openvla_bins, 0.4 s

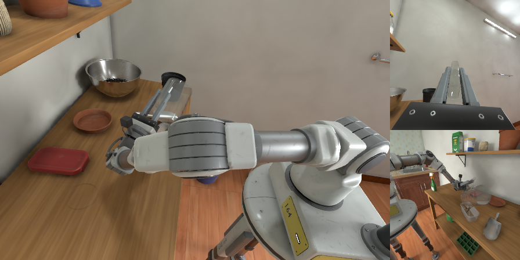R -103 -114 658, 44 -83 33, 90 39 -21, 22. Camera 1384, 18 -75 -63

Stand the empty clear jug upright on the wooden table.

142 106 149 78 106 139 0
